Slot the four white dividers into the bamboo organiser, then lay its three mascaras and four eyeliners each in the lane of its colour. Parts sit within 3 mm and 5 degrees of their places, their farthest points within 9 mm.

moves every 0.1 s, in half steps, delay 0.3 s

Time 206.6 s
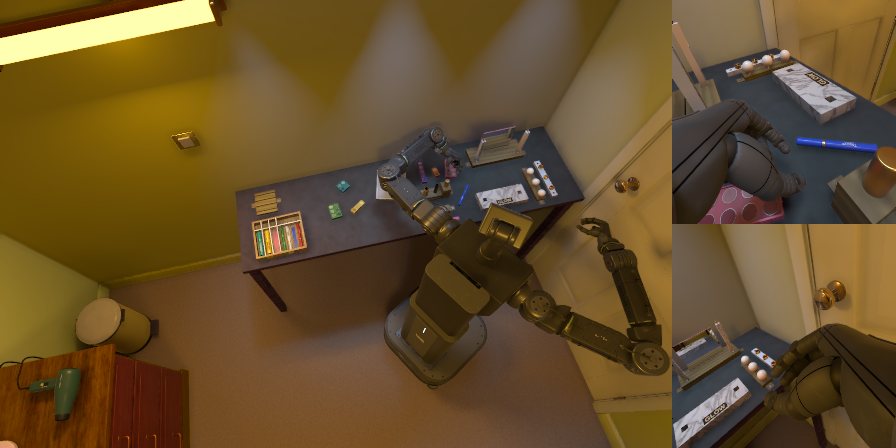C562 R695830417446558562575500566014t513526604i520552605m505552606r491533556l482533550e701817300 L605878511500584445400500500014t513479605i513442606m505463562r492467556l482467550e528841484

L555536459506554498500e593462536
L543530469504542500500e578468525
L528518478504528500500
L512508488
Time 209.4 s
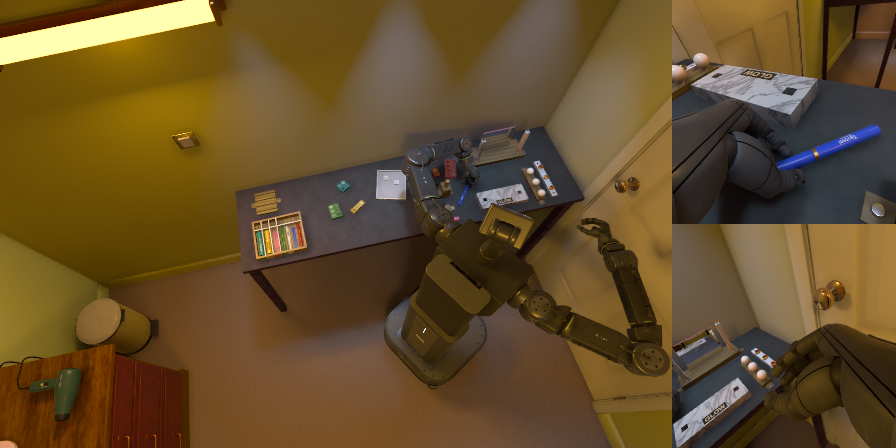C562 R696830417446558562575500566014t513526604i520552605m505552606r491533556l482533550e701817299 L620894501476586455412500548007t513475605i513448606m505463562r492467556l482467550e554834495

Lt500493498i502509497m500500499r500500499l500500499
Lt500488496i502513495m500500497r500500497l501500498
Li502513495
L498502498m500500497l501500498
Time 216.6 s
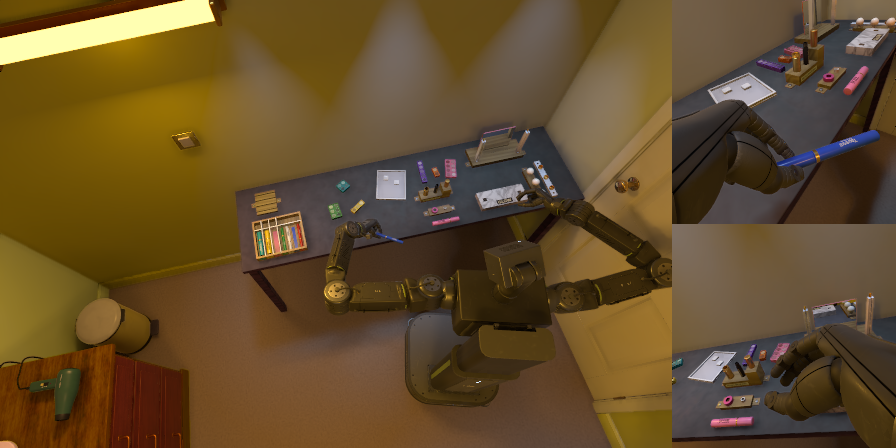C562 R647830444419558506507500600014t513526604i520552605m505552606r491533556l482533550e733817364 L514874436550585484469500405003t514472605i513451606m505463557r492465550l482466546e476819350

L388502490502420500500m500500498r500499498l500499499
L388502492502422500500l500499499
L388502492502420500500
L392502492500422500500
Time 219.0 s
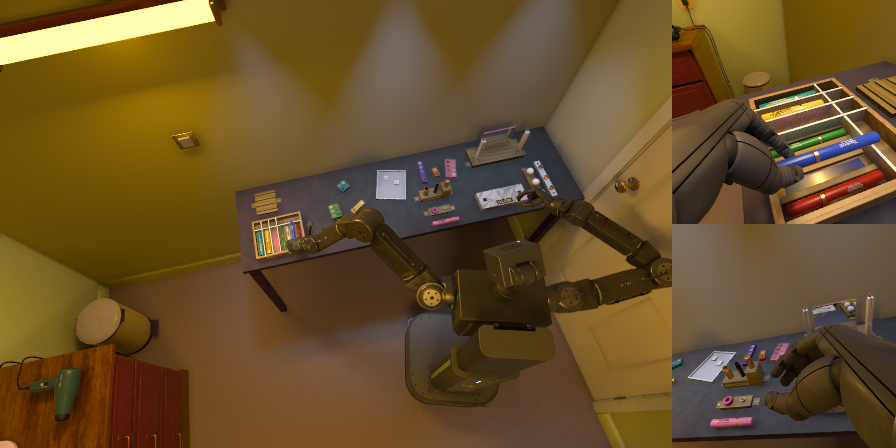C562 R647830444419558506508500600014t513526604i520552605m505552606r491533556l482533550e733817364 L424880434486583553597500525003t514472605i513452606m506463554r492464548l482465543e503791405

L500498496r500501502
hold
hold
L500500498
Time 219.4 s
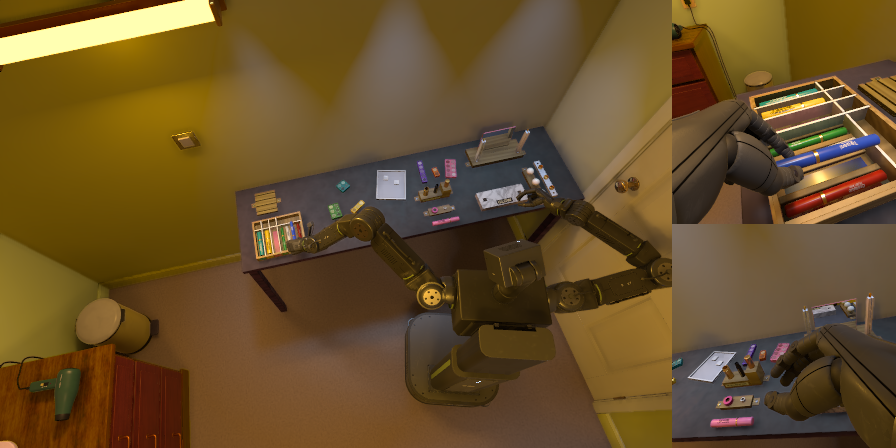C562 R647830444419558506508500600014t513526604i520552605m505552606r491533556l482533550e733817364 L424881434486583553597500526003t514473604i513451606m506463556r492465550l482466545e504792406

L500504498498500498500
L498510498498502496500
L498516500496504494500
L498522500496504494500
L498528500494502492500
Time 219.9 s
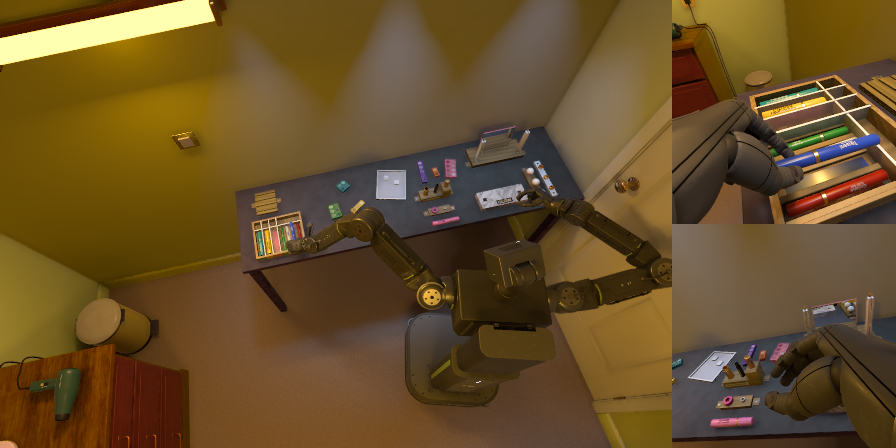C562 R647830444419558506508500600014t513526604i520552605m505552606r491533556l482533550e733817364 L424882434486584552597500526003t514473604i513451606m506463556r492465550l482466545e503792405

L498528502494500492500
L498524502494500492500
L500518502
Le500512506
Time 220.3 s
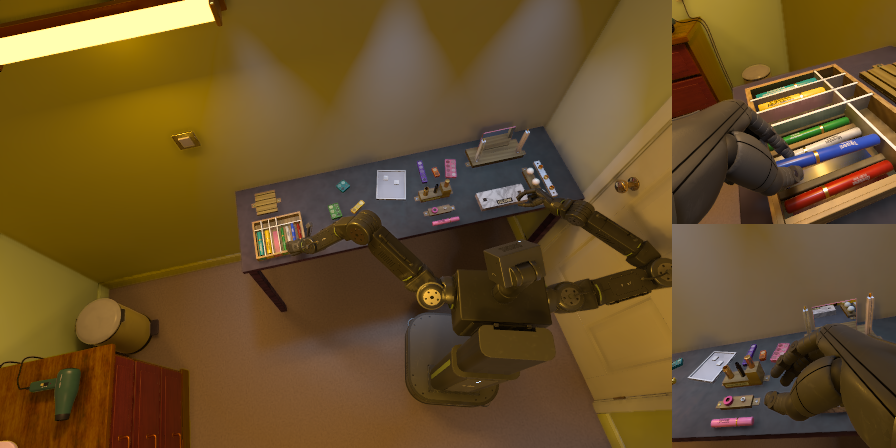C562 R647830444419558506508500600014t513526604i520552605m505552606r491533556l482533550e733817364 L423885434490586551597497524003t514473604i513451606m506463556r492465550l482466545e500794404

L500504498
hold
hold
hold
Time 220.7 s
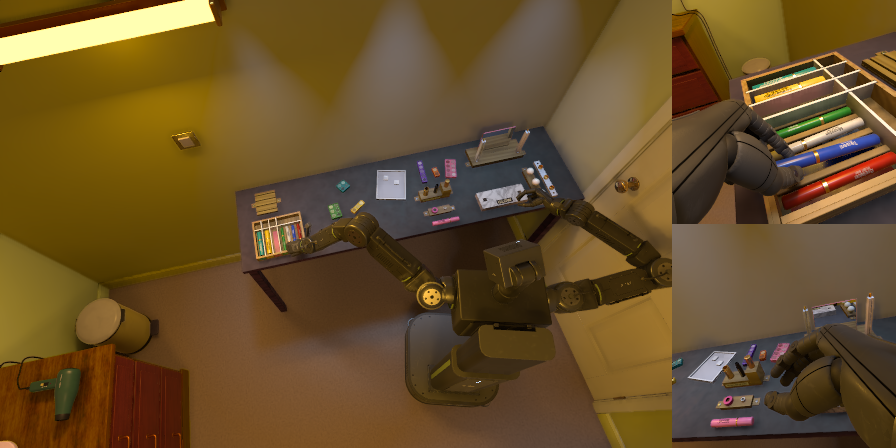C562 R647830444419558506508500600014t513526604i520552605m505552606r491533556l482533550e733817364 L423889435493587549597494524003t514473604i513451606m506463556r492465550l482466545e499797404

hold
Lt501495499i501505499m500500501l500500501
Lt500498500i500502500m500500501l500500501
Lt500501500i500499500m500500499l500500499
Lt500502500m500500499l500500499
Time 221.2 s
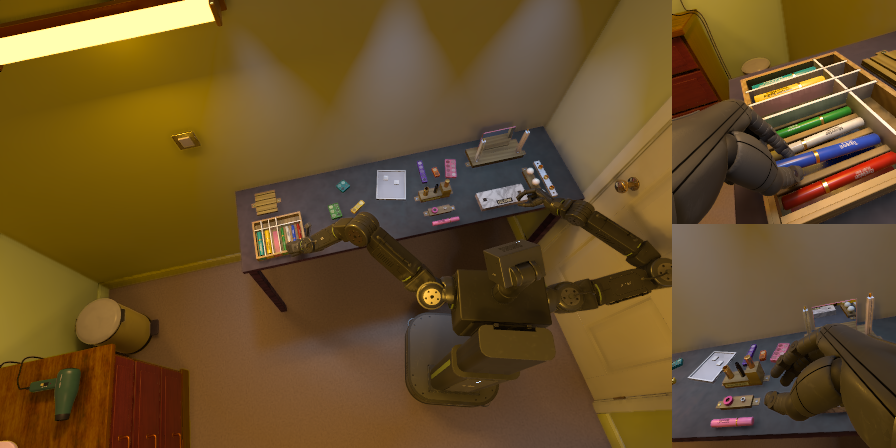C562 R647830444419558506508500600014t513526604i520552605m505552606r491533556l482533550e733817364 L423889435493587549597494524003t514473604i513451606m506463556r492465550l482466545e499797404

Li500498499
Lt500502500i500497500
Lt500505500i499493500m500500501r500500501l500500501
Li499494500m500500502r500500502l501501503
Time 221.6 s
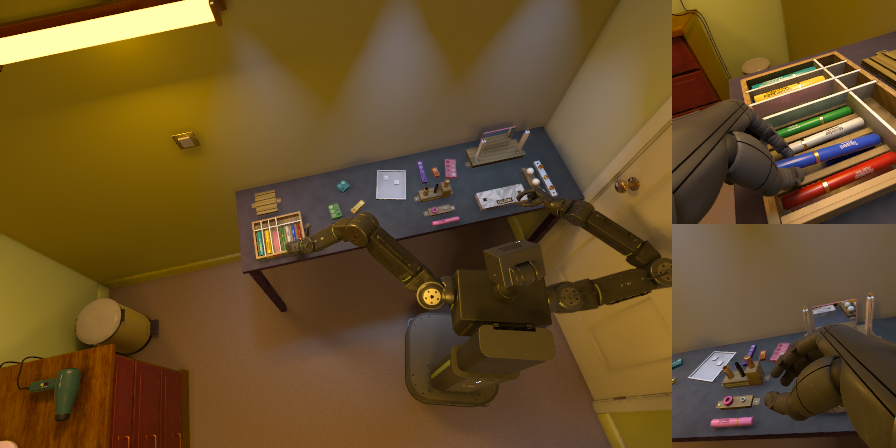C562 R647830444419558506508500600014t513526604i520552605m505552606r491533556l482533550e733817364 L423889435493587549597494524006t514475605i513450606m506463556r492465550l481466545e499797404

Lt499502500m500499503r500501504
Ll501501503
Lm500500502
L502492498r500500501
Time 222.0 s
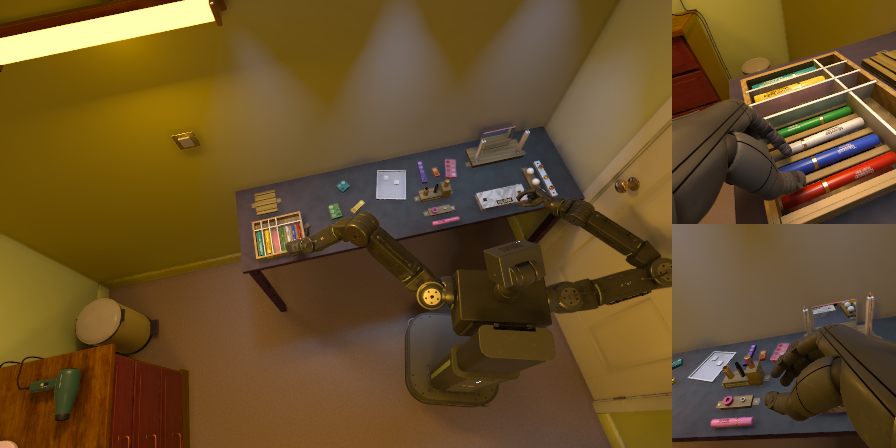C562 R647830444419558506508500600014t513526604i520552605m505552606r491533556l482533550e733817364 L423889435493587549597494524013t513479605i513443606m506463558r492466552l482467547e499797404

L502484498m500500502r500500501l500500501
L508470500l500500501
L518458500500504500500m500500501l500500501
L546462505502512500500m500501501e534458511
L578472507504522500500e546456519
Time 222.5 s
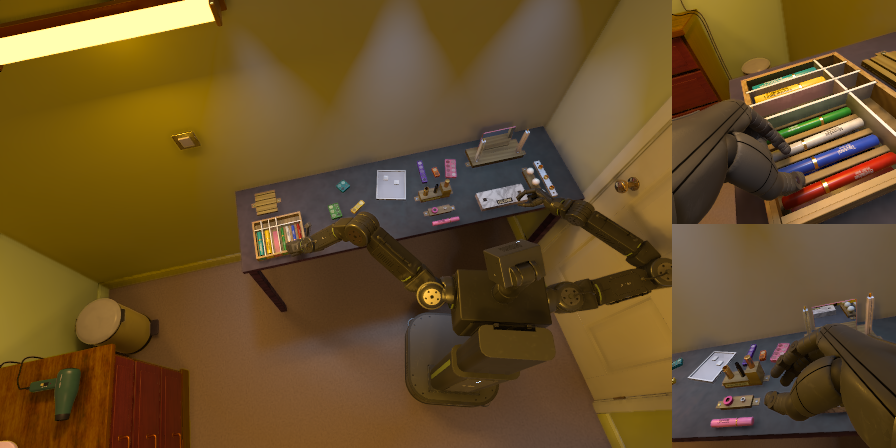C562 R647830444419558506508500600014t513526604i520552605m505552606r491533556l482533550e733817364 L423888435493587549597494524013t513478605i513443606m506463560r492466555l482467549e499796404

L610486512506530502500e558458529
L630494514506538502500m499500501e552456519
L642498516508542502500e534452497
L644500516508544500500e514452476
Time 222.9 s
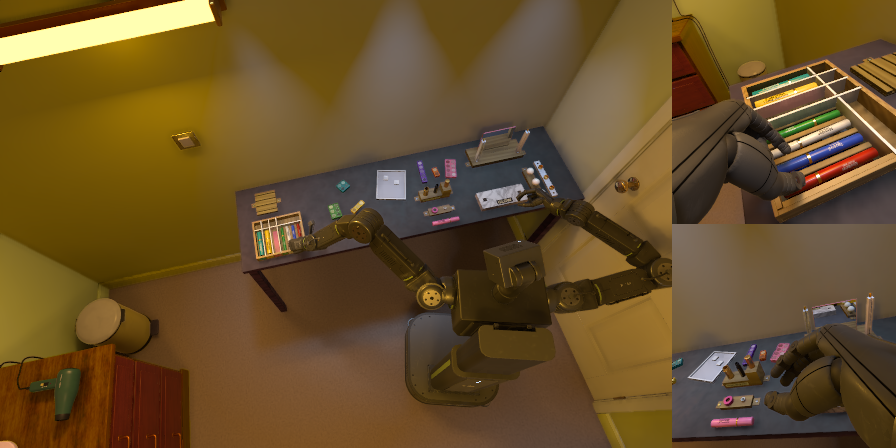C562 R647830444419558506508500600014t513526604i520552605m505552606r491533556l482533550e733817364 L429882435495587550598494519013t513478605i513443606m506463561r492466555l482467550e503790404

L646500516508546500500e503456466
L646500516508546500500e499462466
L648502516508548498500e489470464
L646502518508548498500e477478456
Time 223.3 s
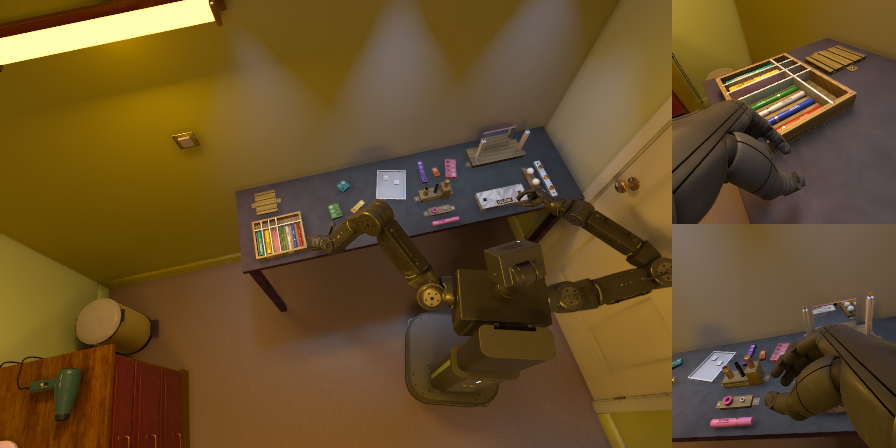C562 R647830444419558506508500600014t513526604i520552605m505552606r491533556l482533550e733817364 L451882438505585553600495497012t513478605i513443606m505463562r492466555l482467550e510782406

L646502518508546498500e463486449
L646500518510546496500e455496445
L646500518510546496500e451506449
L648500520508548496500e464514471
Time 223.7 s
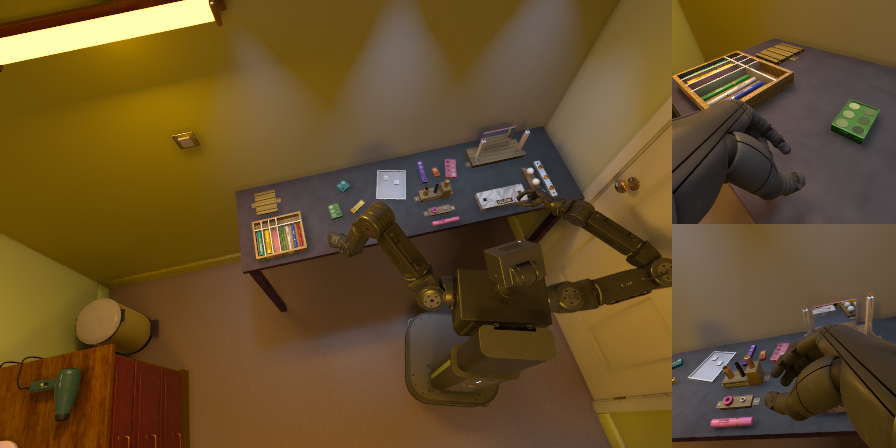C562 R647830444419558506507500600014t513526604i520552605m505552606r491533556l482533550e733817364 L478882442521582553595496469013t513478605i513443606m505463562r492466555l482467550e509776399

L648500520508548496500e470520486
L648500520508548494500e476524498
L646500520508546494500e486528512
L646500520508546494500e500528526
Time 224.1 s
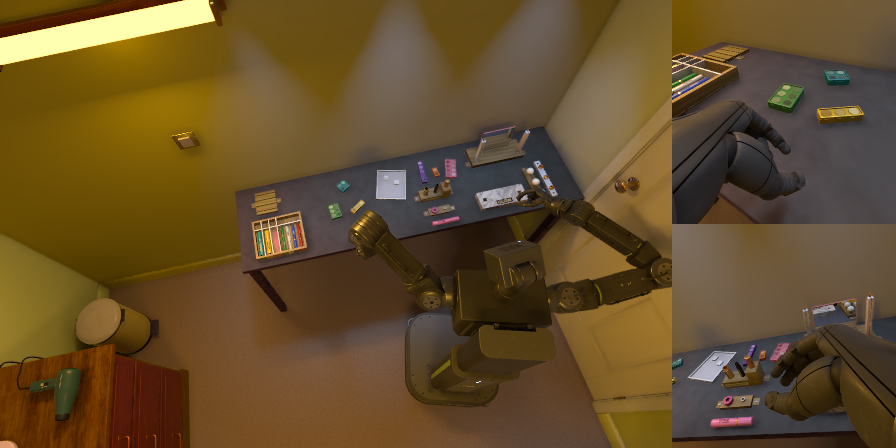C562 R647830444419558506507500600014t513526604i520552605m505552606r491533556l482533550e733817364 L499882445533580551586497449013t513478605i513443606m505463562r492466555l482467550e504777394

L646500520508546494500e500532530
L646500520506548492500e498538530
L646500518506548492500
L646500518506546492500e509542544
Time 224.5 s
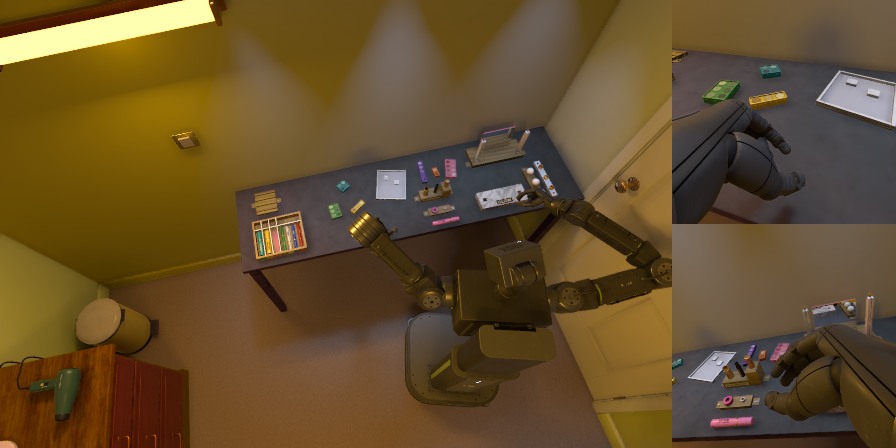C562 R647830444419558506508500600014t513526604i520552605m505552606r491533556l482533550e733817364 L524883448547577543570498428013t513478605i513443606m505463562r492466555l482467550e502780395

L646500520506546492500e515544548
L646500520506546492500
L640504520504542492500
L628506518504538492500e533544551
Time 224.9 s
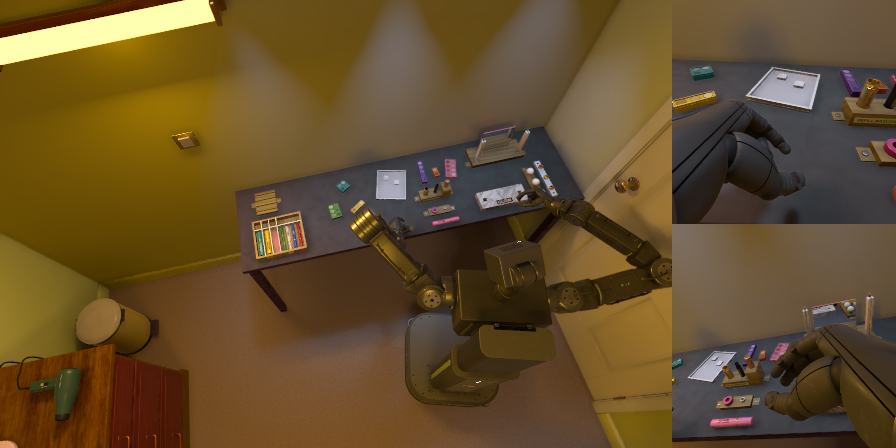C562 R647830444419558506508500600014t513526604i520552605m505552606r491533556l482533550e733817364 L551883452560574530546499411013t513478605i513443606m505463562r492466555l482467550e504787404

L596508514502528494500e521542536
L562506509502518494500e514532524
L532502503e504518512
Le502510506
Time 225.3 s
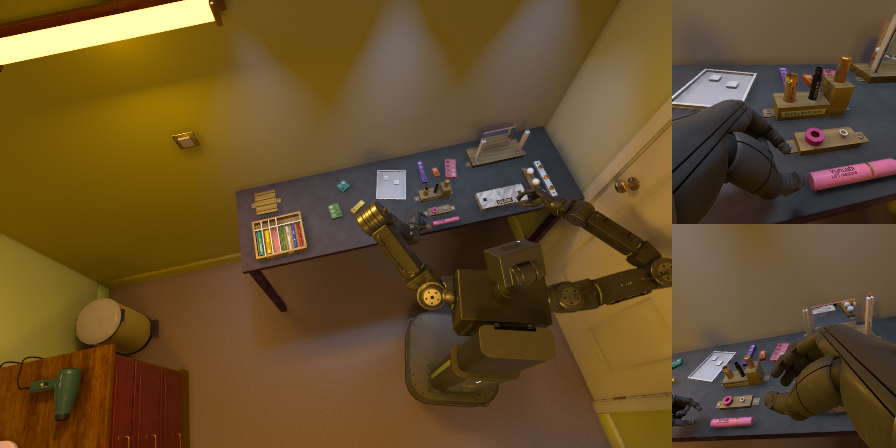C562 R648830444419558506508500600014t513526604i520552605m505552606r491533556l482533550e733817364 L573884455569571517525499403013t513478605i513443606m505463562r492466555l482467550e510793412

hold
hold
hold
L498502500t500502500i500499500
